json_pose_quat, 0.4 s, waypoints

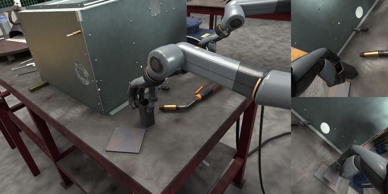R 742 31 61, 0 -1 -100, 100 8 0, 0, tips 17 36 123, 24 52 125, 6 51 124, -13 49 121. L 712 490 76, 4 17 -98, -98 22 0, 34, tips 16 -22 123, 26 -73 124, 6 -73 124, -14 -66 121. Camera 259 909 510, 61 -58 -54, -73 -67 -11
{"right": {"position": [0.742, 0.031, 0.061], "rotation": [0.001, 0.680, 0.733, -0.002], "gripper": 0.000, "thumb": [0.017, 0.036, 0.123], "index": [0.024, 0.052, 0.125], "middle": [0.006, 0.051, 0.124], "ring": [-0.013, 0.049, 0.121]}, "left": {"position": [0.712, 0.490, 0.076], "rotation": [0.071, -0.623, 0.777, 0.056], "gripper": 0.034, "thumb": [0.016, -0.022, 0.123], "index": [0.026, -0.073, 0.124], "middle": [0.006, -0.073, 0.124], "ring": [-0.014, -0.066, 0.121]}}

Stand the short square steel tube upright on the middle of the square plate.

{"right": {"position": [0.744, 0.032, 0.060], "rotation": [0.001, 0.680, 0.733, -0.004], "thumb": [0.020, 0.060, 0.113], "index": [0.023, 0.037, 0.118], "middle": [0.006, 0.045, 0.121], "ring": [-0.013, 0.045, 0.119]}, "left": {"position": [0.711, 0.519, 0.095], "rotation": [0.063, -0.661, 0.745, 0.061], "gripper": 0.020, "thumb": [0.019, -0.044, 0.117], "index": [0.025, -0.058, 0.121], "middle": [0.006, -0.064, 0.122], "ring": [-0.015, -0.067, 0.121]}}
